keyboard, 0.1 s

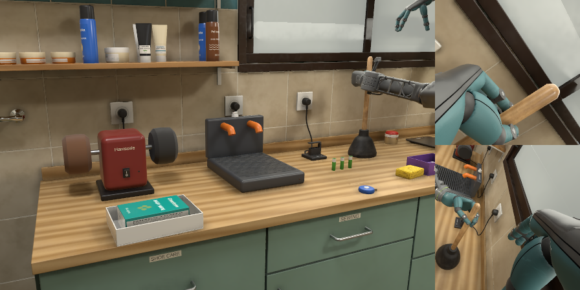R 857 -99 1738, 0 100 0, -100 0 9, 96, tips 15 -12 123, 21 106 124, 4 106 125, -13 107 122. L 652 98 1662, 72 1 69, 69 -1 -72, 2, tips 15 -35 123, 23 -52 126, 3 -52 124, -12 -56 121. Base. Camera 450, 0 23 97, 100 1 0

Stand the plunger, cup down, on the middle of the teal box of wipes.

L> a1 r9 x2
